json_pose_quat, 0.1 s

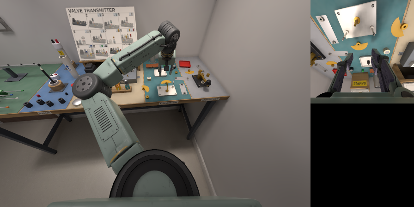R 800 -71 116, 36 -5 -93, 8 100 -2, 50. Base. Camera 233 -1 483, 64 -1 -76, -1 -100 0
{"arm": {"position": [0.800, -0.071, 0.116], "rotation": [0.183, 0.039, 0.982, -0.016], "gripper": 0.050}, "base": [0.000, 0.000, 0.000]}

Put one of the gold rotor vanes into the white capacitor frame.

{"arm": {"position": [0.806, -0.069, 0.104], "rotation": [0.187, 0.039, 0.982, -0.014]}}
